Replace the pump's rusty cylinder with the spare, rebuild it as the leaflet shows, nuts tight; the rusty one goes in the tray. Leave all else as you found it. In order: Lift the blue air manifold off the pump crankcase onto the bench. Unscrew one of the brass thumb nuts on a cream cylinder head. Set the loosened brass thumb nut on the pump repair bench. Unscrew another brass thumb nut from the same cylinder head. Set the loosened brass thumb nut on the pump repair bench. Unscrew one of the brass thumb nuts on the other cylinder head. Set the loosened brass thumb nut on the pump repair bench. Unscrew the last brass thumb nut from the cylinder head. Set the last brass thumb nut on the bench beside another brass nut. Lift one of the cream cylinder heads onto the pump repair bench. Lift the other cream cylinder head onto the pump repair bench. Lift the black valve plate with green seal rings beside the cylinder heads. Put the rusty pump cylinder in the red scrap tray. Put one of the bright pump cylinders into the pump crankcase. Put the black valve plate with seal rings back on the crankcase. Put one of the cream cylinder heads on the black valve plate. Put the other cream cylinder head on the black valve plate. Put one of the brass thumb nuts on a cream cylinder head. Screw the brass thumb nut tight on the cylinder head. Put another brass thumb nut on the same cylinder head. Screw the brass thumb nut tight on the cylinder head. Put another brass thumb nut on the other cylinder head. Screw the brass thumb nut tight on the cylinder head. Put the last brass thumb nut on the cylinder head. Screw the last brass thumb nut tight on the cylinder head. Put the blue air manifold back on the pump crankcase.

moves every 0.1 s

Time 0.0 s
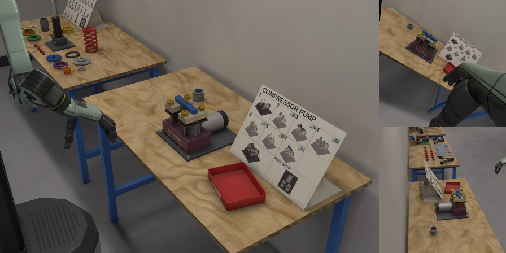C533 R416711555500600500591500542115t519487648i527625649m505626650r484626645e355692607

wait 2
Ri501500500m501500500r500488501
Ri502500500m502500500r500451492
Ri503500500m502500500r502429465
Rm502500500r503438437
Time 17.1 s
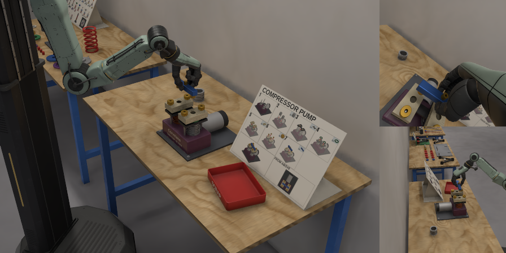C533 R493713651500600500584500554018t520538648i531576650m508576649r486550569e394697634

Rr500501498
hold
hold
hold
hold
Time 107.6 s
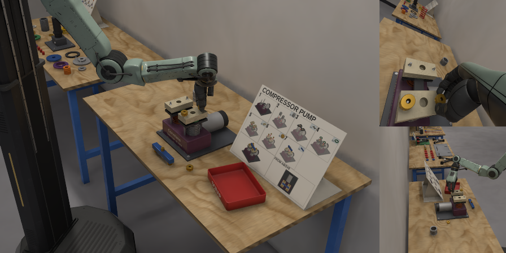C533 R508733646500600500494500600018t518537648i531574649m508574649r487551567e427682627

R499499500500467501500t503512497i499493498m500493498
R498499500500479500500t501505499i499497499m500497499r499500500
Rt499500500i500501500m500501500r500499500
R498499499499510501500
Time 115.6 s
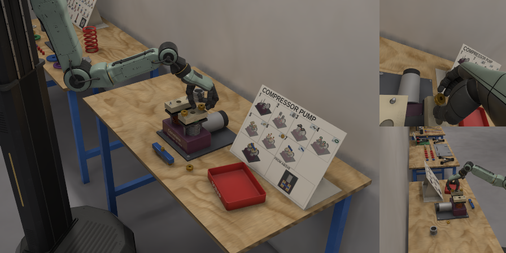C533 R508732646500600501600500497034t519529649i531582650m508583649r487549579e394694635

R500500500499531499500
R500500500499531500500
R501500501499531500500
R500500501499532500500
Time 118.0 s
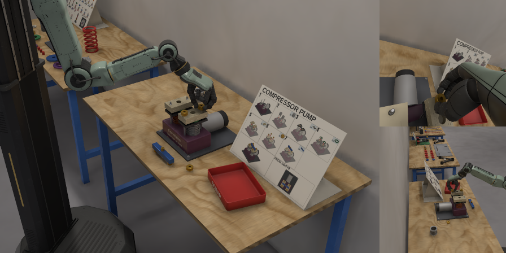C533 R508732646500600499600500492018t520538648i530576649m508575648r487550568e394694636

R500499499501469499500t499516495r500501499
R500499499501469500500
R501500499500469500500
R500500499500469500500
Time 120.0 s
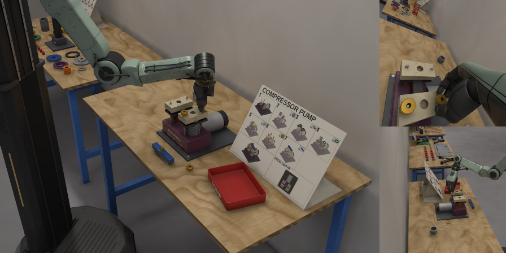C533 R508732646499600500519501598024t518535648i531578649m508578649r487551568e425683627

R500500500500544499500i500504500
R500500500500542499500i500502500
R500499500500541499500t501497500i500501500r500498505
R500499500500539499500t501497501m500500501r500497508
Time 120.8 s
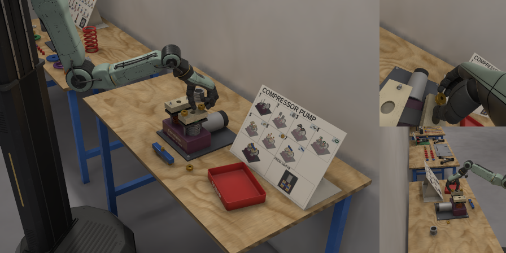C533 R507732646499600500597501524034t519530649i531582650m508583650r487548579e397694634

R501499500500532498500r500500501
R501499500500531498500
R500499500500531499500r500500501
R500498500499532499500
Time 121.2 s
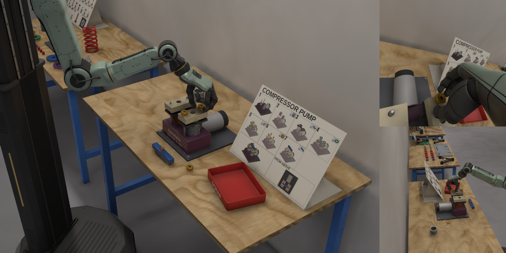C533 R508733646500600501597501477034t519529649i531582650m508583650r487548580e394694636

R501498500499532499500
R501499500500533500500
R501499500500535500500
R501499500500536500500
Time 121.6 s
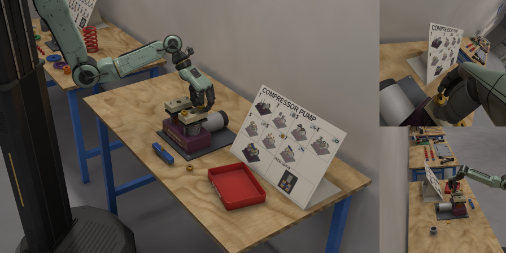C533 R508732646500600501573500432034t519530649i531582650m508583650r487548580e400693640

R500499501499538500500
R500499501499540500500
R501499500500540500500t500504500i500496500m501497500
R501499500500536500500t500508500i500494500m501493500
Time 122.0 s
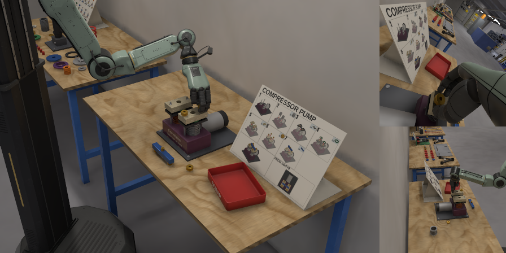C533 R508733646501600500523500403031t520531649i531580650m508581650r487548580e413688647

R501499500500526501500t500506500i500494500m500490500
R501499499500514501500t500505500i500494500m500495500
Rt500499500i500495500m500495500
R500499499500501500500t502508498i500497499m500499499r500500499
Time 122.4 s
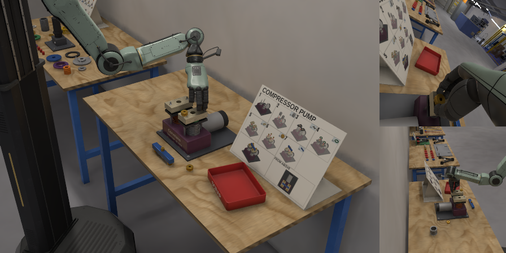C533 R508732646500600500505500400022t518533649i531575651m508574650r487548580e421684649

Rt503516495i499495497m499495497r500500496
Ri499495498m499497498
Rt502513497i499496499m500498499r500500496
R500499499500493500500t502515496i499494498m500497498r500500497
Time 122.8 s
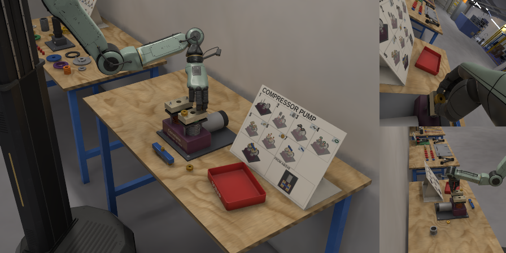C533 R508732646500600500506500400019t519536648i531575650m508574649r487548575e421684649

R500499499500480500500t503516496i499492498m500495498r500500497
R500499499500469500500t503518495i499491497r500500497
R500499499500462499500t503519494m500494498r500501497
R500499499500460499500r500501497
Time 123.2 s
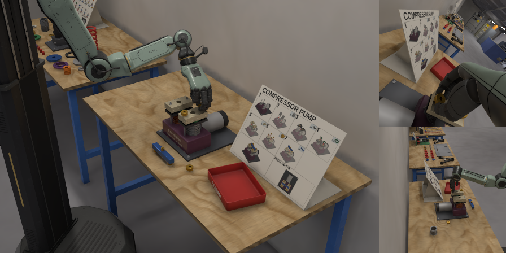C533 R508732646499600500552500415018t519537648i531575650m508573649r487549571e410690645

R500499499500461499500r500501497
R501499499501463499500
R501499500501465499500t501518495i498490497r500501498
R500499500501466499500
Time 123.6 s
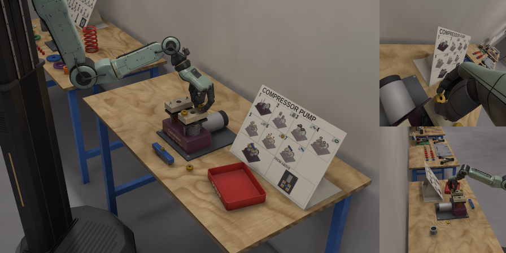C533 R508732646499600500589500455018t519537648i531576650m508573649r487550569e398694639

R500499500501468499500
R500499500500469499500r500502499
R500499500500469500500
R500499500501469500500
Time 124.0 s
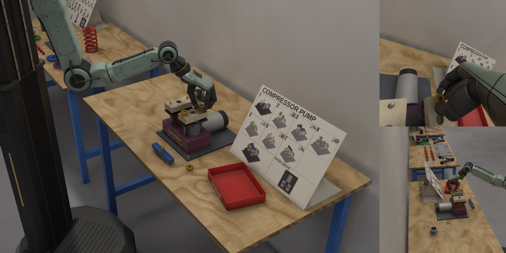C533 R508732645500600499600500502018t519537648i531576650m508573649r487552567e394694636

R500499501501470500500
R499499501500470500500
R499499501500469500500
R499499501501468500500
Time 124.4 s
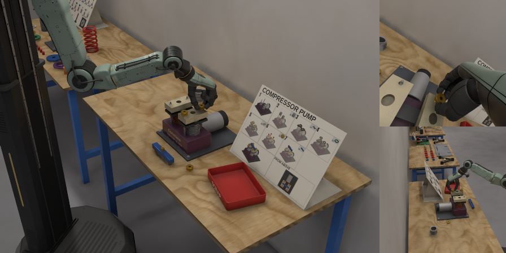C533 R508732645500600499588500547018t518538648i531576650m508574649r487552567e398694633

R499499501501467500500
R499499501500466501500
R499499501500463501500
R499499500500460501500
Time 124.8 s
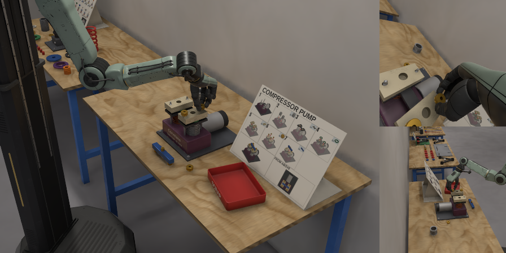C533 R508732645501600500551500586018t518538648i531576650m508574649r487552567e411690630

R498499500500458501500
R498499500500457501500
R498499500500458501500
R498499500500462501500
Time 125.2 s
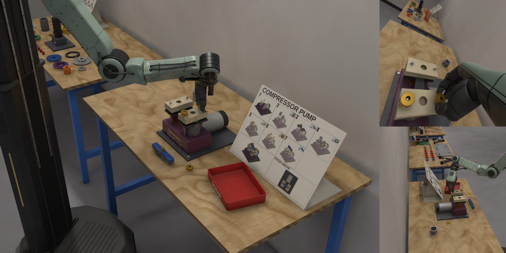C533 R508732646501600500489500599018t518538648i531576650m508574649r487552567e429681627

R497499500500471501500t502510497i499494498m500496498
R497499500499484501500t500502500i500499500m500499500
R497499500499499500500t501500500i500501500m500501500
R498499499499516500500t501500500
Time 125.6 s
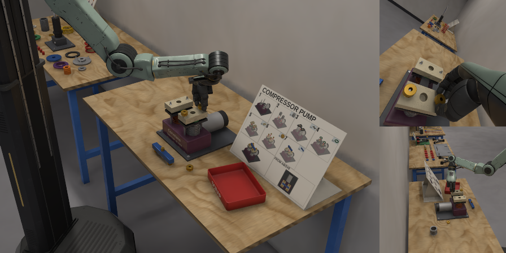C533 R508732646500600500474500596022t517535649i531576650m508575649r487552567e436676627

R498500499499530500500i500502500m500501500
R498501499500540500500t501500500i500502500m500501500
R499501500500545500500t501497499i500505500m500504499
R500500500500545500500t501494499i500505500m500507499r500498505
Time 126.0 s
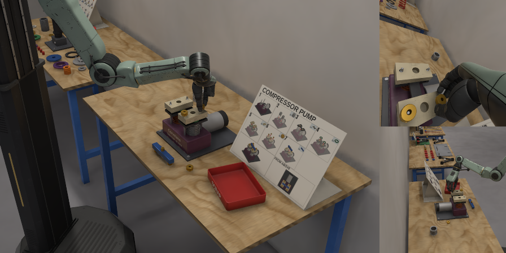C533 R508732646499600500532500595027t518533648i531580650m508578649r487552567e421685628

R500500499500543499500t501495500r500499506
R500500499500541499500m500503501r500499506
R500500500499539499500t501499501r500499506
R500500500499537499500t501500500r500498505
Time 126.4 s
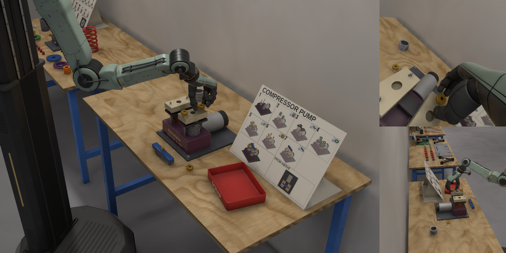C533 R508732646499600500580501560035t519529649i531582650m508583650r487550576e405692631

R501500500500535499500r500498505
R501500500500534499500
R500500500499533499500
R500499499499532499500
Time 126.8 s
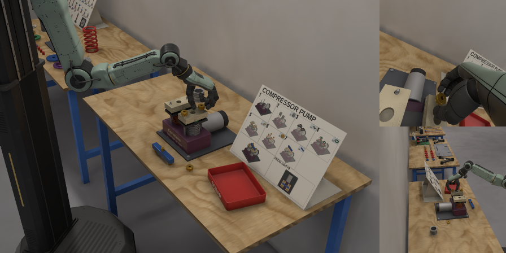C533 R508732646499600500599501515034t519529648i531582650m508583650r487548579e396694634

R501498499499531499500
R500499500499531499500
R500499500499532499500
R501499500499532499500
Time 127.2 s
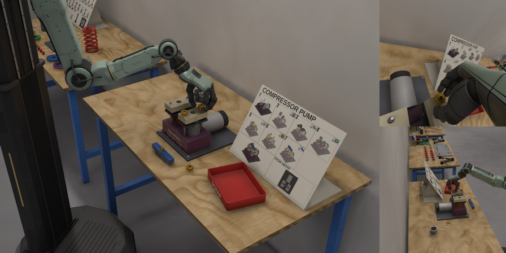C533 R508732646499600500595501468034t519529648i531582650m508583650r487548579e395694637

R501499500499532499500
R501499500500534499500
R501499500500536500500
R501499500499538500500
